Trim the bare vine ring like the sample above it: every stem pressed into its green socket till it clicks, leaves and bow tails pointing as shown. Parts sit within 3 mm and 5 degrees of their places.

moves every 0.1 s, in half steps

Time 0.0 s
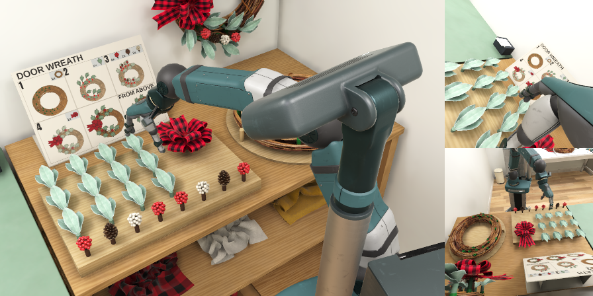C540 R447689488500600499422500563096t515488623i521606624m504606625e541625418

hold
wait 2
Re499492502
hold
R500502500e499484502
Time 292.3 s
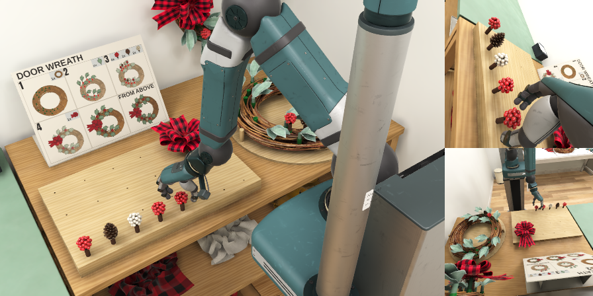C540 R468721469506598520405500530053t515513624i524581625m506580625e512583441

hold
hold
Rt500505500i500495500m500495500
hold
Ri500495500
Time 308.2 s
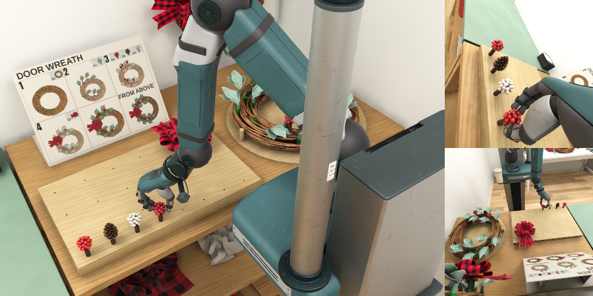C540 R455721460502599510403500525028t515524624i524566625m506567625e499582444

Rt502528491i498486495m499489495
Rt503528491i498484495m500487495
Rt503527491
hold
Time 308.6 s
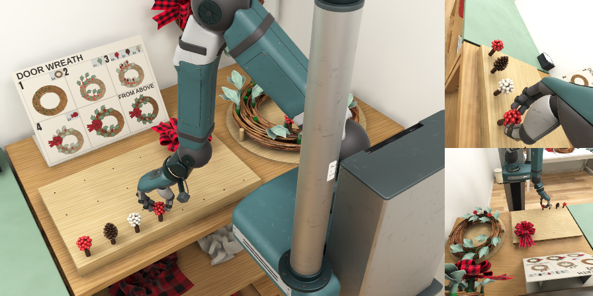C540 R455721460503599510403500525026t515525624i525565625m507567625e499582444

hold
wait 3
R500500503
hold
hold
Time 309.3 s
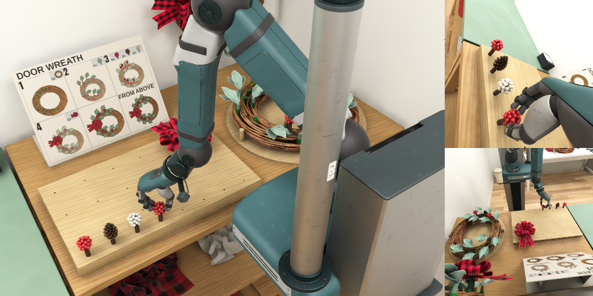C540 R455721460503599510403500525026t515525624i525565625m507567625e499582445

hold
R500482500
R500462500
R503456500
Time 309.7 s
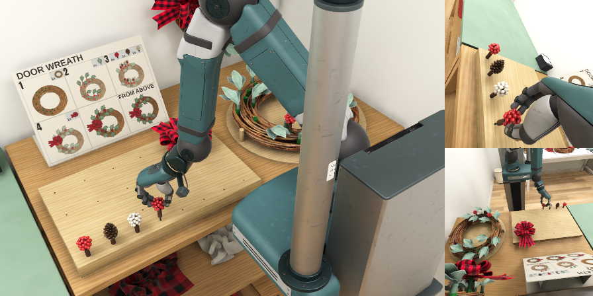C540 R455715460502599510403500525026t515525624i525565625m507567625e502578443

R502460501
R499452502
R499438502
R502420501
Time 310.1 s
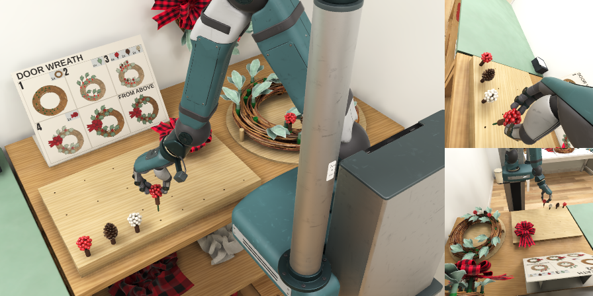C540 R455703460502599511403500525026t515525624i525565625m507567625e512571439

R505410506500502500500t504527491
R514412528501506498500t505529490i497483495m499486495
R524422552502510497500t505533488i496482494m499484494
R536448576504516498500t505537485i496480493m499483493
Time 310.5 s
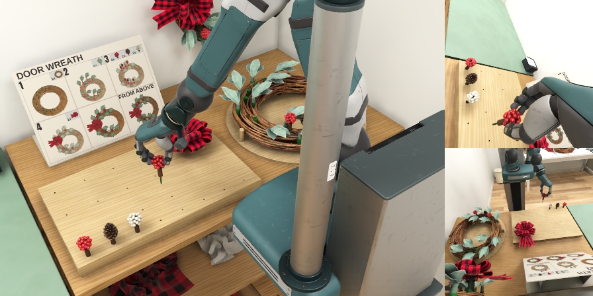C540 R459685468504599512405500530026t515525624i524565626m507567625e531563433

R545474594505522496500t505538484i496479492m499482493
R550492608505524496500
R554498616505524496500m499482492
R558500618506524495500
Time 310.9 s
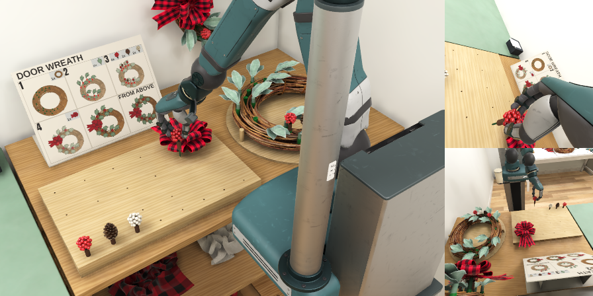C540 R468683487508599513411501545026t516525624i524565626m507567625e535562436

R562502619506524495500
R561502621505524496500
R561502621502524497500
R562502619502524497500
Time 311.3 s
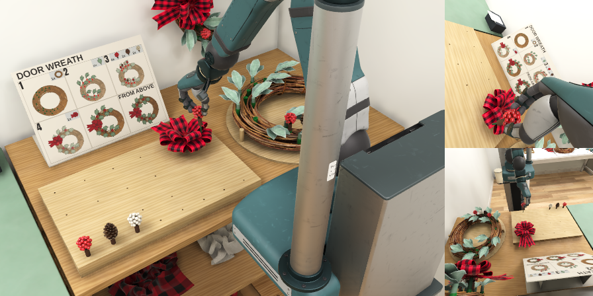C540 R480683512513598514420502560026t516525624i524565626m507567625e535564444

R562502619504524498500
R564502620504524498500
R562502619501522498500
R562502619501522498500
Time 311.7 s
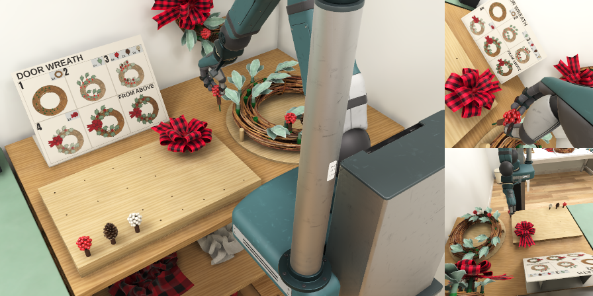C540 R494683540517598511434503575026t516525624i524565626m507567625e535568456

R563502617502522501500
R562502616502522501500
R562502616500522503500
R562502616500522503500
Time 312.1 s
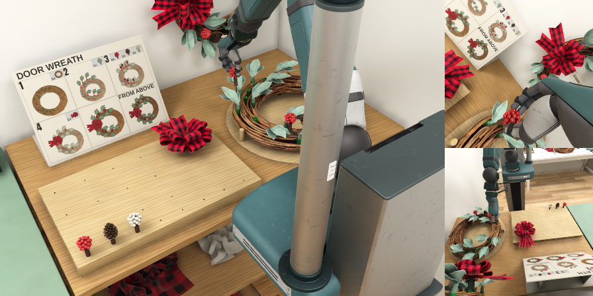C540 R506683564517598508447503585026t516525624i524565626m507567625e536575469

R562502616500522503500
R562502616502522504500
R562504616502520504500
R560504615501520506500
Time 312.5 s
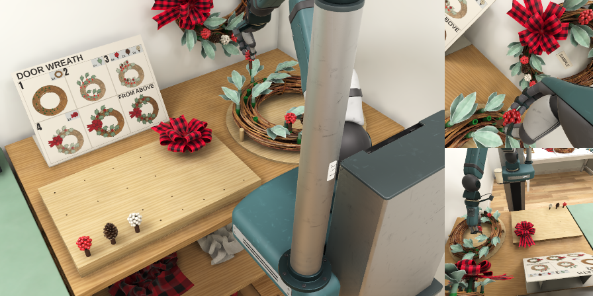C540 R519683589515599504461502592026t516525624i524565626m507567625e539586483

R558506614501522506500
R557514608501520506500
R552526599501518506500
R539550575502514504500
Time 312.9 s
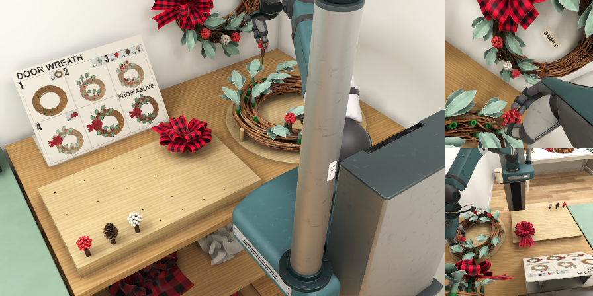C540 R530686611511599501475502597026t516525624i524565626m507567625e543605498

R525570550503508502500
R513568527503504502500
R506554509
R503530502
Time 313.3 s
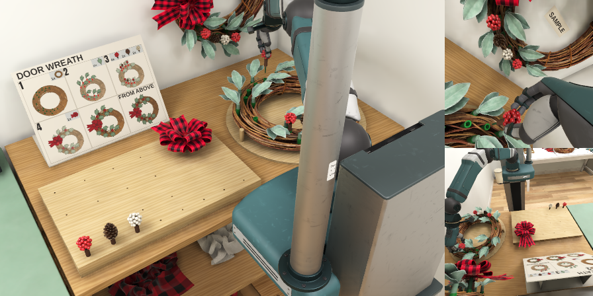C540 R532699616510599502477500597026t516525624i524565626m507567625e545618503

hold
hold
hold
R500514497
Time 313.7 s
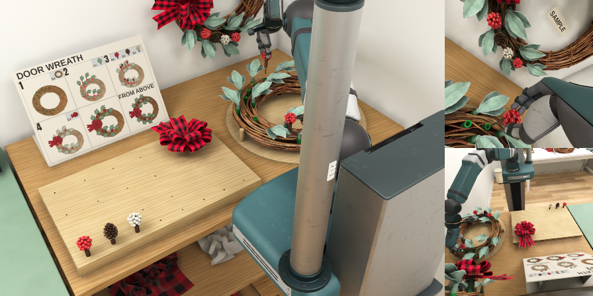C540 R532699616510599502477500597026t516525624i524565626m507567625e545619504

R499526494
R500530497
R500528500
R500528500
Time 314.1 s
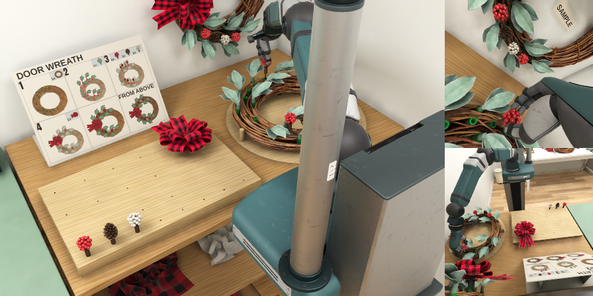C540 R532705615510599502477500597026t516525624i524565626m507567625e545621504

R500530500
R499530502
R499528502
R500526500t504538484
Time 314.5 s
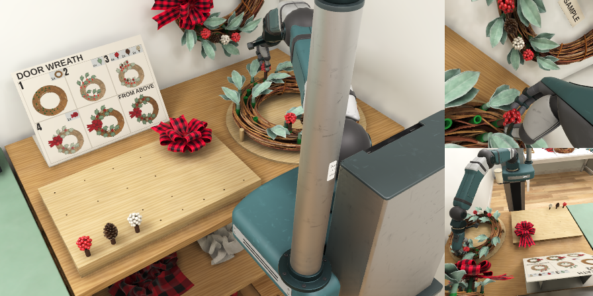C540 R532711616510599503477500597026t516525624i524565626m507567625e544625505

R501526498
R500528500
hold
hold
R501520498t503530490i498484495m499486495
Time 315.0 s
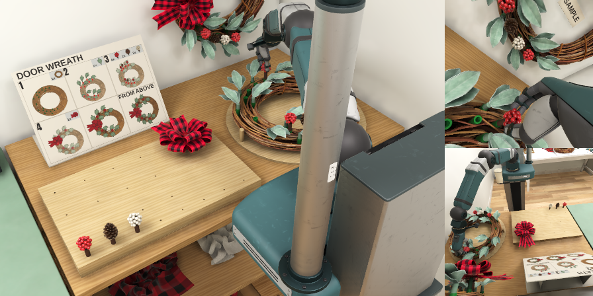C540 R532711616510599503477499597026t515525624i524565626m507567625e544626506

R501514498t501511498i499495499m500495499
R501508498t500499500i500501500m500501500
R501504498t500497500i499503500m500503500
R501500498t500495500i499505500m500505500
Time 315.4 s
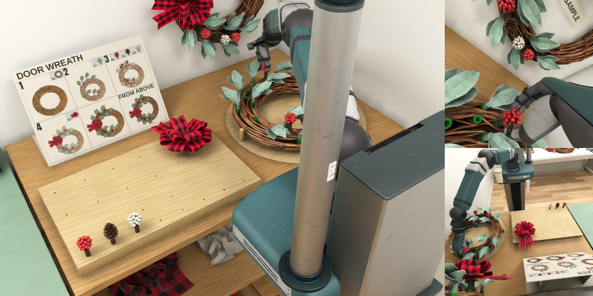C540 R532711616510599502477500597030t516523624i525568626m507569625e544626506

R501496498t500486499i500515499m500515499
R500484500t500489500i499515499m499516500
R497470498t500494500i500510499m499508500
R491450486501496498500i500501500m499500500
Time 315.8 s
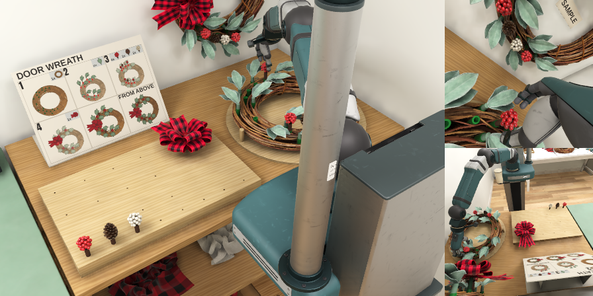C540 R532708616510599503477500597057t515512624i524583625m506584625e544623505

R485438469500494497500
R471452444500490497500t500501500m500498500
R457478422501486496500i500499500
R446492404499482494500
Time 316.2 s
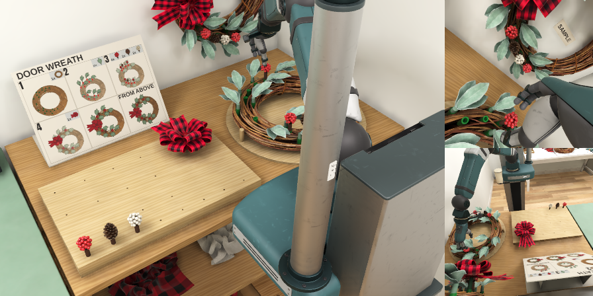C540 R526698604513599505470499595053t515513624i524581625m506581625e542605498

R440498392499480494500
R436500387499478494500
R434500386499478494500
R434502386499478494500
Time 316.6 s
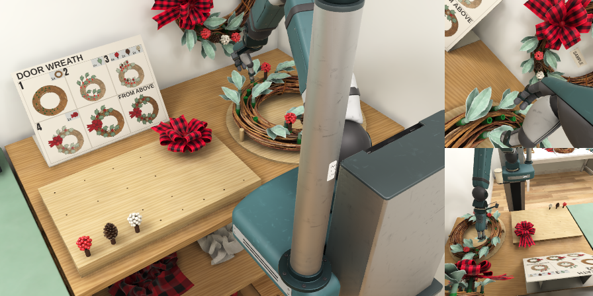C540 R515698583516599507457500590053t515513624i524581625m506581625e537589486

R434502386498478496500
R434502386498478496500
R434502386500476497500
R434502386500476497500
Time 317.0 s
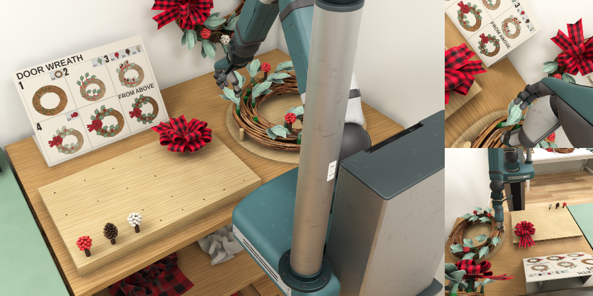C540 R500698556517598511440501580053t515513624i524581625m506581625e532580474

R433500385498476499500
R433500385498476499500
R433502385497476500500
R433502385497476500500
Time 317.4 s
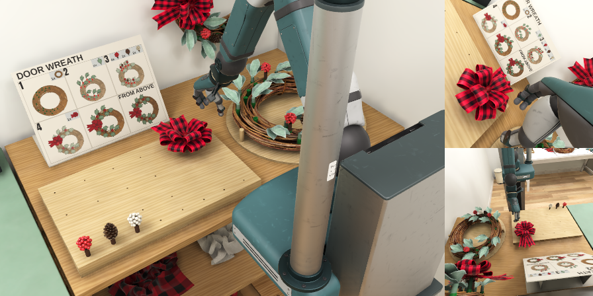C540 R487698531516598514427502568053t515513624i524581625m506581625e528573463

R433502385496476502500
R432502382496476502500
R431500384498476503500
R431500384496474505500
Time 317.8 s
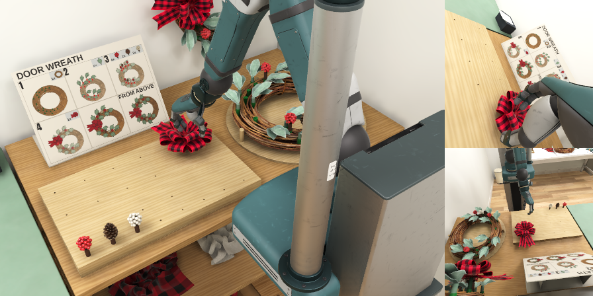C540 R473698506512598516415502553053t515513624i524581625m506581625e524570453

R432502382495474504500
R432502382493474503500
R432500382493474503500
R431500381495474504500
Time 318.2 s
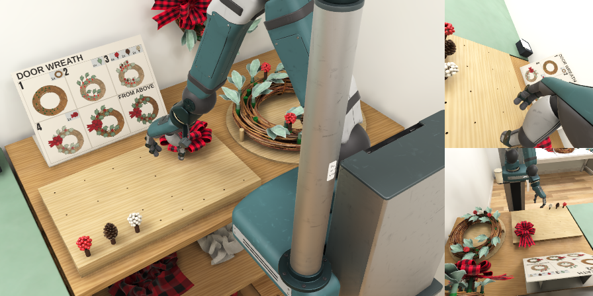C540 R460698482507599515407502536053t515513624i524581625m506581625e520568444

R431500381494474505500
R436502384493476503500
R440508392493478503500
R448528405493480503500
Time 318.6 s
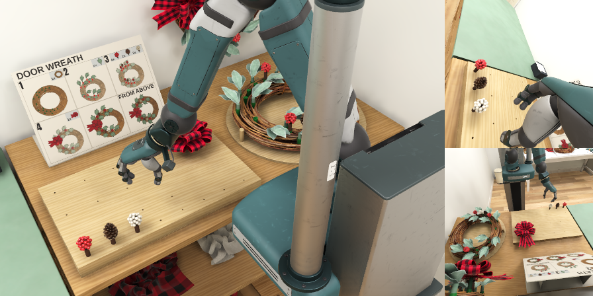C540 R447699459503599512402501518053t515513624i524581625m506581625e515569436

R458548425496484502500
R472552453
R486546475497496500500
R495528489
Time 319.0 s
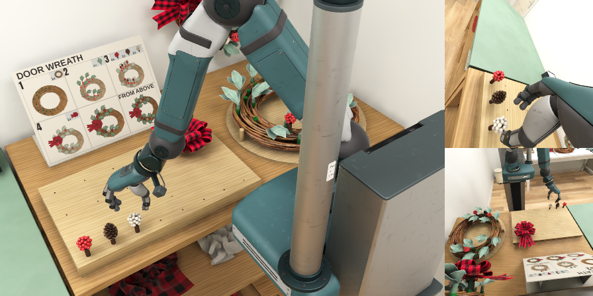C540 R441709449502599510401501511053t515513624i524581625m506581625e504575435

hold
hold
hold
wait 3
R498498499
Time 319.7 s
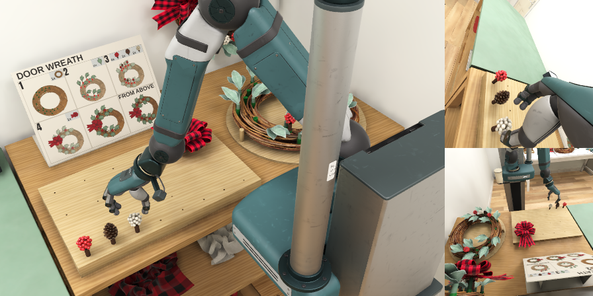C540 R441710448502599510401500511053t515513624i524581625m506581625e502576435

hold
R500500500
hold
hold
R503512510500502500500
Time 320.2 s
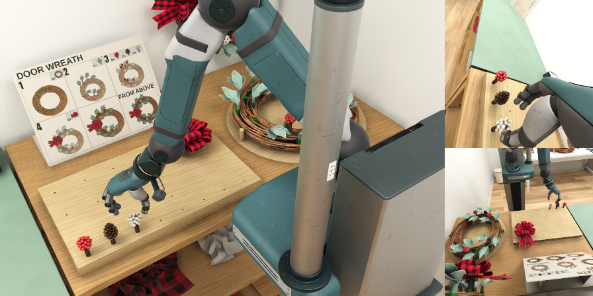C540 R440710448501599510401500511053t515513624i524581625m506581625e502576435

R503526520502504501500
R503534517
R503536510500502500500
R502532504
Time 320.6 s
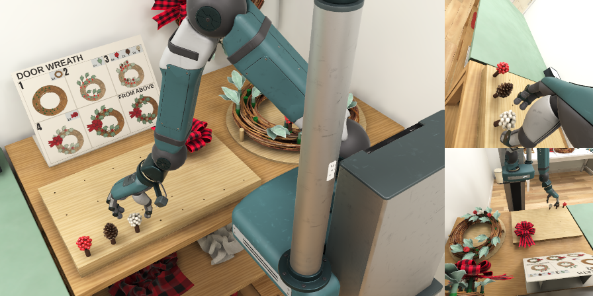C540 R441718451502599510401500513053t515513624i524581625m506581625e497581438

R500528503
R499516502
hold
hold
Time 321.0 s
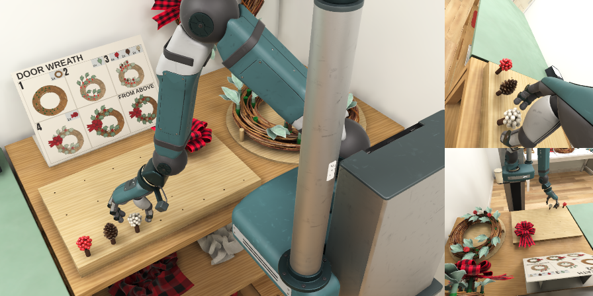C540 R441721451502599511401500513053t515513624i524581625m506581625e494584439

Rt500505500i500495500m500495500
hold
Ri500495500m500495500
Rt500504500i500495500m500495500
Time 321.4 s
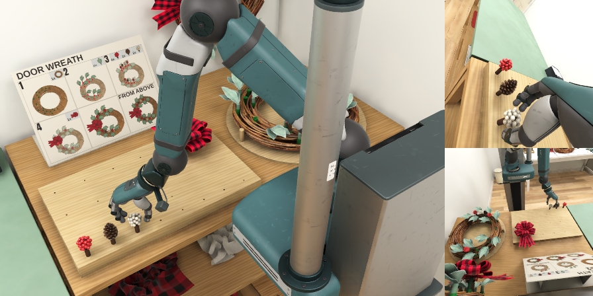C540 R441721451501599511401500513043t515517624i524576625m506576625e494584439

Rt500504500i500495500m500495500
Ri500495500m500495500
Rt500504500i500495500m500495500
Rt500504500i500495500m500495500
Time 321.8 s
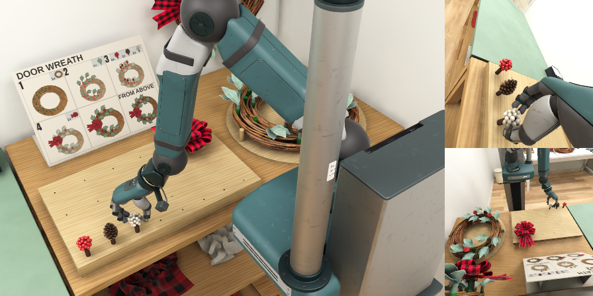C540 R441721451501599511401500513033t516522624i524569625m506569625e494584439

Rt500504500i500495500m500495500
Rt499499500i500497500m500498500
Rt501514497i499494498m500494498
Rt502529491i498488496m500488495
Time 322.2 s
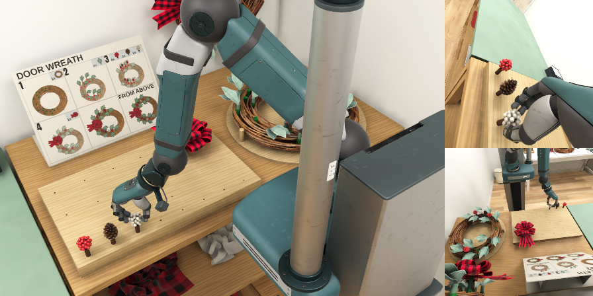C540 R441721451501599511401500513029t515523624i524566625m506567625e494584439

Rt504540484i497482494m499483492
Ri497482494
Rt504538484i497480493m499481491
Rt504537485
hold
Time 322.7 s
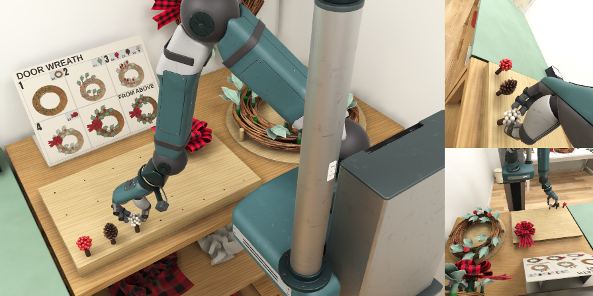C540 R441721451502599511401500513026t515526624i524567625m505567625e494584439

R502498501
R500480500
R500462500
R502458501
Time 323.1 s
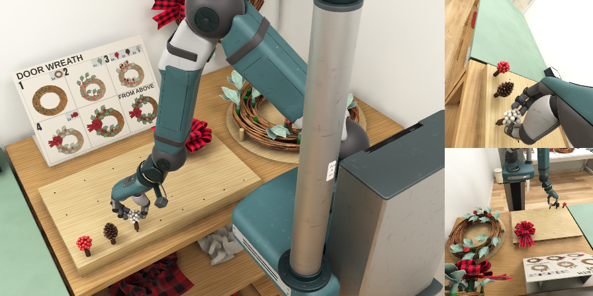C540 R441716451501599511401500513026t515526624i524566625m505566625e498581438

R502460501
R500450500
R500434500
R502416501
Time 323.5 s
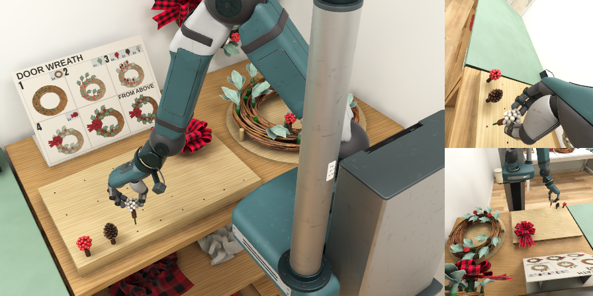C540 R441705451501599511401500513026t515525624i524566625m505566625e507573435

R504408508500502500500
R516410529500506500500
R528422553501512498500
R541448579504518498500
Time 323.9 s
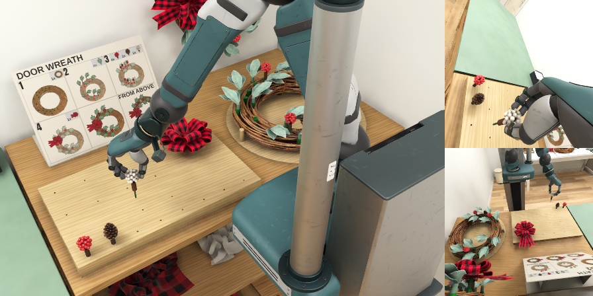C540 R444686457502599511402500518026t515525624i524566625m505566625e525564432

R550476598504522498500
R555492609504524498500
R559498617505526496500
R562502619505526496500
